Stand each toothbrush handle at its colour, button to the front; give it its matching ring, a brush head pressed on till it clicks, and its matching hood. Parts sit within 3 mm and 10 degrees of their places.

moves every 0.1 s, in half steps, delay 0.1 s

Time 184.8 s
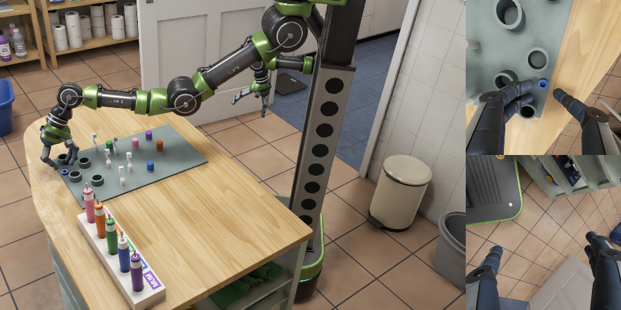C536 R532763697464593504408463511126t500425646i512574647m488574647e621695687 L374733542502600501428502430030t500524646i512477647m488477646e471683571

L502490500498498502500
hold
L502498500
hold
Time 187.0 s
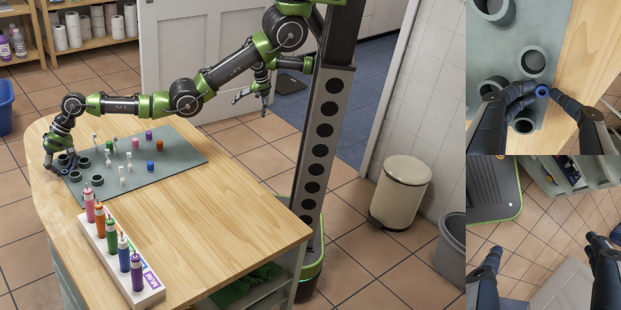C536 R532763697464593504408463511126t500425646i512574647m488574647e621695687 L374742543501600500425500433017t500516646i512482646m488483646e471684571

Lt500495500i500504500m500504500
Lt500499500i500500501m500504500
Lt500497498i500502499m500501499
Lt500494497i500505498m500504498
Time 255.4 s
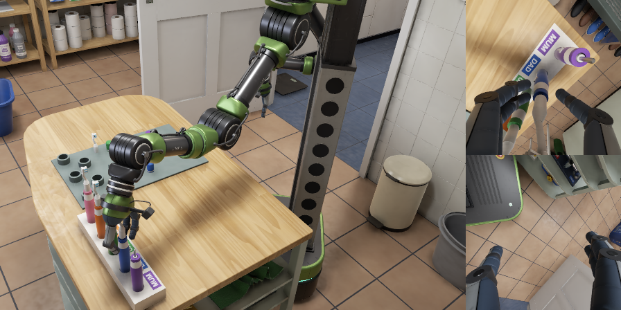C536 R532763697464593504408463511126t500425646i512574647m488574647e621695687 L443713441499600499467499406038t500528645i512472646m488473646e499682524

L503532504
hold
hold
L502502502t500497500i500504500m500504500
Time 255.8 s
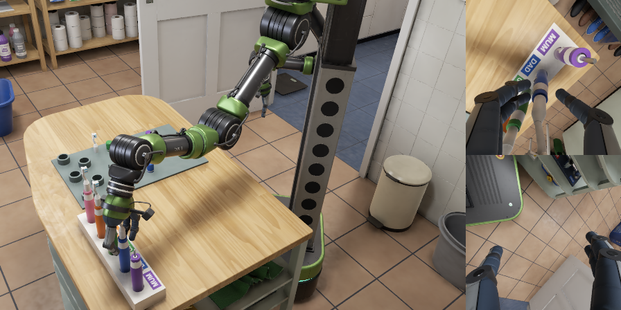C536 R532763697464593504408463511126t500425646i512574647m488574647e621695687 L443713441499600499467499406038t500528645i512472646m488473646e499682524

L502470502t500498500i500502500m500502500
L500432502t500494499i500505499m500505499
L497396504t500499500i500501500m500501500
L490372517t500495499i500504499m500504499
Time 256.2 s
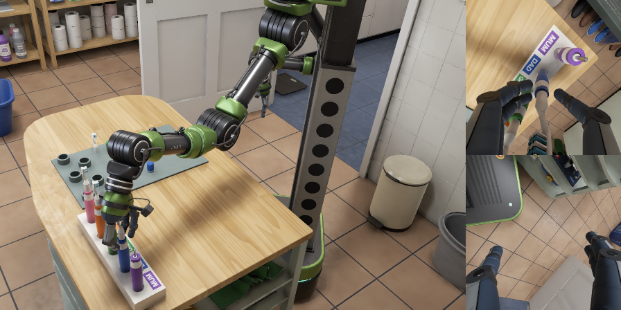C536 R532763697464593505408463511126t500425646i512574647m488574647e621696687 L443705441500600500467500406030t500524645i512476646m488477646e498679523

L478366529t500501501i500500501m500500501
L460376545502498500500t500497500i500502500m500503500
L444390557t500502501i500499501m500499501
L432410574502496498500
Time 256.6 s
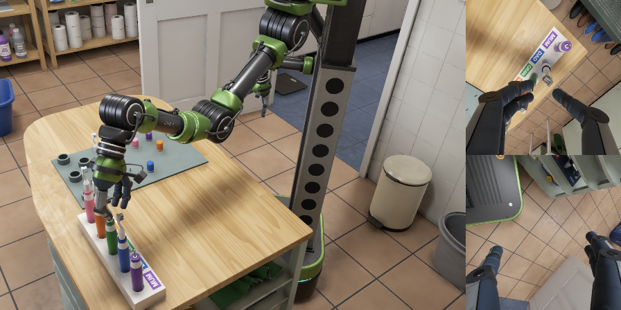C536 R532763697464593504408463511126t500425646i512574647m488574647e621695687 L437684447500600500468500405028t500522645i512477646m488478646e491671521

L426426587502496498500m500498500
L420444598502496500500
L420458604502496500500
L421472609502496500500
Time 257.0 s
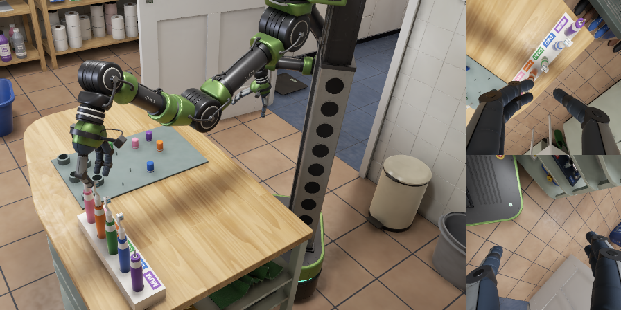C536 R532763697464593504408463511126t500425646i512574647m488574647e621695687 L424674462500600501470501405031t500524645i512476647m488477646e482666527

L425484613502494498500
L428494616
L432502620502494500500
L437508623502496500500
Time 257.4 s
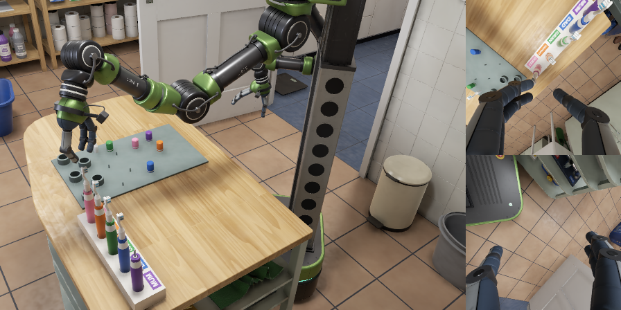C536 R532763697464593504408463511126t500425646i512574647m488574647e621695687 L411672481501600502473502404031t500524645i512476647m488476646e474666537

L441514623502496500500
L447520624502496500500
L451526627502494500500
L457532627502494498500
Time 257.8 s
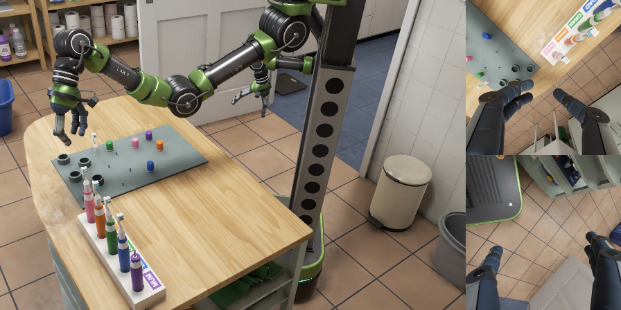C536 R532763697464593504408463511126t500425646i512574647m488574647e621695687 L400676505500600503476503403031t500524645i512476647m488476646e469669548

L463534628
L469538629502496498500
L473542628502496500500
L477546628504494501500
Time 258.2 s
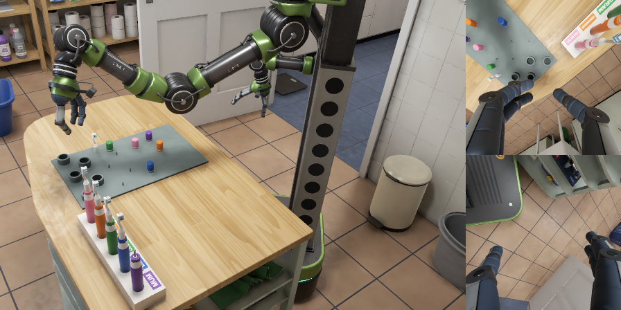C536 R532763697464593504408463511126t500425646i512574647m488574647e621695687 L395683526501600504478504402031t500524645i512476647m488476646e467673560

L481550627
L485554625502496500500
L492558624502496500500
L496562623502496500500
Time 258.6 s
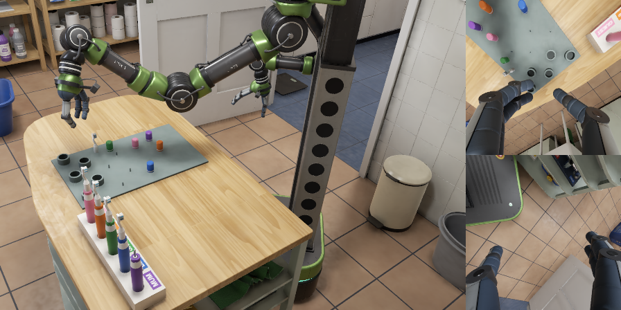C536 R532763697464593504408463511126t500425646i512574647m488574647e621695687 L392691544501600505481505402031t500524645i512476647m488476646e468679572

L498568619502496500500
L501574615502496498500
L504580607
L506584592502498498500
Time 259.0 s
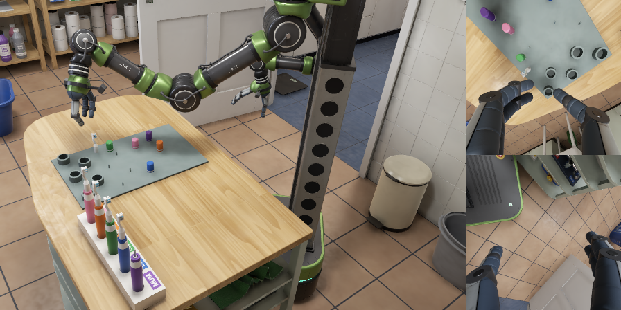C536 R532763697464593504408463511126t500425646i512574647m488574647e621695687 L392704564501600506483506402031t500524645i512476647m488476646e471685582

L506582573502498500500
L506570547
L505556527
L503536510
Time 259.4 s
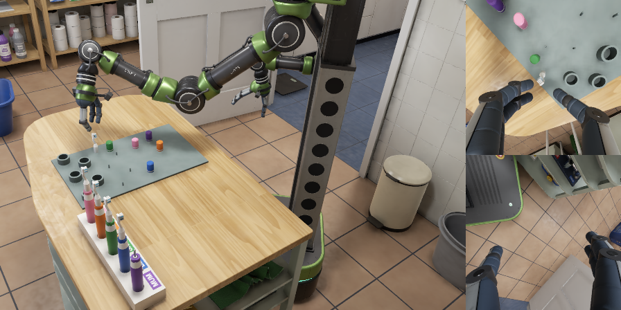C536 R532763697464593504408463511126t500425646i512574647m488574647e621695687 L392716574501600507484507402031t500524645i512476647m488476646e475690586

L503522504
hold
hold
hold
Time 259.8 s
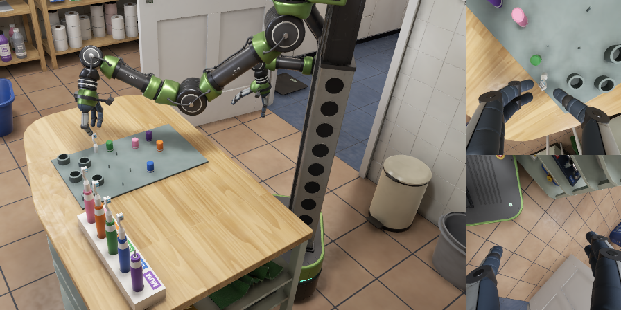C536 R532763697464593504408463511126t500425646i512574647m488574647e621695687 L392719574501600507484507402031t500524645i512476647m488476646e476691586

hold
hold
hold
L500498498
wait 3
L502510500
L500524500
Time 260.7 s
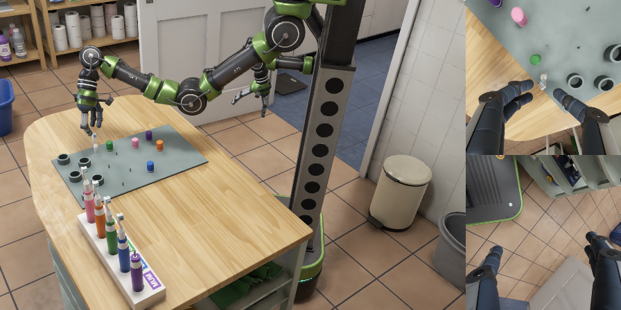C536 R532763697464593504408463511126t500425646i512574647m488574647e621695687 L392720574501600507484507402031t500524645i512476647m488476646e476691586

L500550500
L498568500t500496500i500505500m500504500
L500580500t500495500m500505500
L502576498t500499500i500501500m500501500
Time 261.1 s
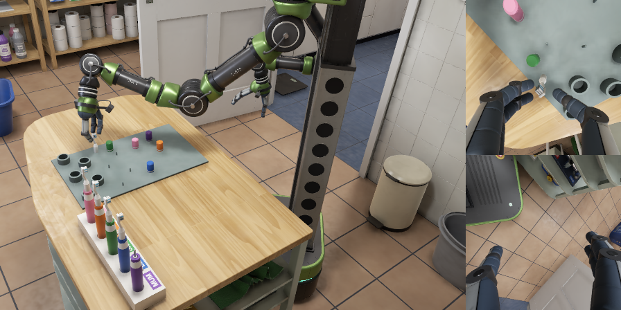C536 R532763697464593504408463511126t500425646i512574647m488574647e621695687 L392732574502600507484507402024t500521645i512480647m488480646e478692586

L502562500t500496499i500503499m500503499
L502546500t500499500i500501500m500502500
L502528500t500497499i500503499
L502516500t500495498i500505499m500504499
